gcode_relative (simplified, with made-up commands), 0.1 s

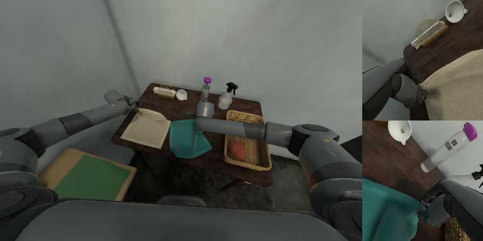R 589 -126 752, -8 -16 -98, 97 -24 -4, 0, tips 16 42 122, 24 56 124, 6 58 124, -13 53 121. L 656 320 752, -1 -1 -100, -99 17 0, 0, tips 16 -42 121, 25 -58 124, 6 -60 123, -13 -55 121. Base. Head 3 53. Camera 125 4 1357, 60 3 -80, 5 -100 0

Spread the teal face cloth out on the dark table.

T1 G91 G1 X-5.3 Y0.8 Z10.8 A0.5 B0.9 C0.8 S0.0
T2 G91 G1 X-6.6 Y1.1 Z10.2 A0.0 B0.5 C-0.9 S0.0
